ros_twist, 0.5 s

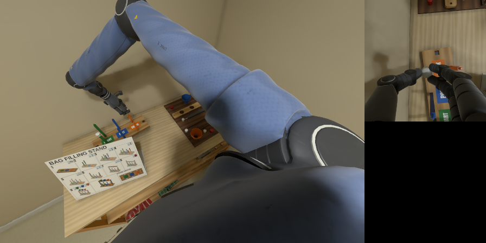R 877 -2 186, 7 -33 -94, -99 7 -9, 12, tips 0 -18 176, 15 18 178, -15 16 177. Base. Head -31 53. Camera 123 -41 867, 51 -31 -80, -52 -85 0

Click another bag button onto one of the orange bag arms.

twist: {linear: {x: -0.001, y: 0.002, z: -0.020}, angular: {x: 0.00, y: 0.00, z: 0.00}}
gripper: {position: 0.000}
thumb: {thumb_x: 0.000, thumb_y: 0.000, thumb_z: 0.000}
index: {index_x: 0.000, index_y: 0.000, index_z: 0.000}
middle: {middle_x: 0.000, middle_y: 0.000, middle_z: 0.000}
cmd_vel: {linear: {x: 0.000, y: 0.000}, angular: {z: 0.000}}
head: {pan: 0.00, tilt: 0.00}
